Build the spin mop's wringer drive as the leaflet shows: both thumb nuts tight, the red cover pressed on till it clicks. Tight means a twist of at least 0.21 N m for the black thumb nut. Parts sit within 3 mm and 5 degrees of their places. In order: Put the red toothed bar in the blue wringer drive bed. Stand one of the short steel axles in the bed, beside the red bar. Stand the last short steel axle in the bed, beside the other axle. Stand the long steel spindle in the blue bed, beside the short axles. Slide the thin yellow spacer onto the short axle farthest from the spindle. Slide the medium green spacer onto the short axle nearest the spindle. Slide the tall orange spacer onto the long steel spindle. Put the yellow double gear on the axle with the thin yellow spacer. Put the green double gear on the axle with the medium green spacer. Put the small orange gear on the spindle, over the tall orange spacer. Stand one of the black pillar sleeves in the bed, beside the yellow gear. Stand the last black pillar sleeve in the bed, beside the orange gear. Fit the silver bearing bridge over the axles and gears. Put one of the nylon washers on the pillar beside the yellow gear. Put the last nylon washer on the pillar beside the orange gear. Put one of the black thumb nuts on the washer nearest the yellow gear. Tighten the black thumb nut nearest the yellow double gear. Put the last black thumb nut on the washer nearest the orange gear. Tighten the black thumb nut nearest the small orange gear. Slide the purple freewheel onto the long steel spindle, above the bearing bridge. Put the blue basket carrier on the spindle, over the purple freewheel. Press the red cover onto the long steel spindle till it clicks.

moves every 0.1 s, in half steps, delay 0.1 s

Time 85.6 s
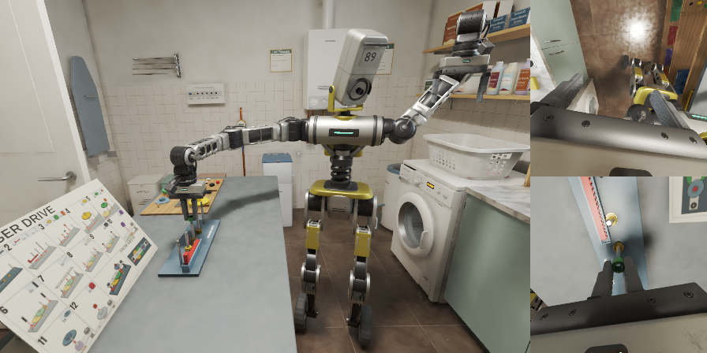C517 R434599447500600500400500505019e465542512 L649511458500600500405500532110e687485512

hold
R498506501
R498512501
R500514500
R500510500
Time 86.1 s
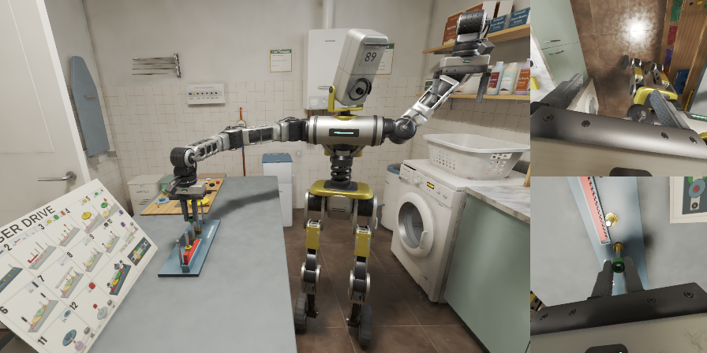C517 R434600447500600500400500505019e465543512 L649511458500600500405500532110e687485512

R500510500
R500510500
R500508500
hold
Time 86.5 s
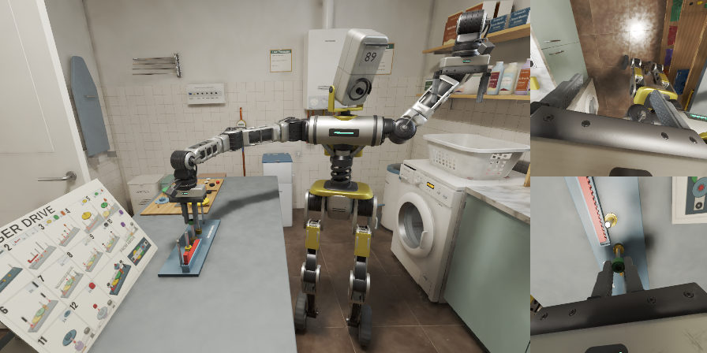C517 R434602447500600500400500505019e466544511 L649511458500600500405500532110e687485512

hold
hold
R502524499
R500548500
